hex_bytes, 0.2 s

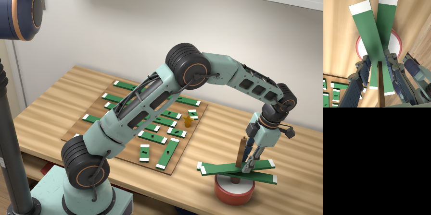R 318 962 953, -22 98 2, 16 5 -98, 33. Base. Camera 1105, 2 61 79, 100 -4 0

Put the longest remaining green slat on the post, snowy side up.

823807899800800800D5B800800800
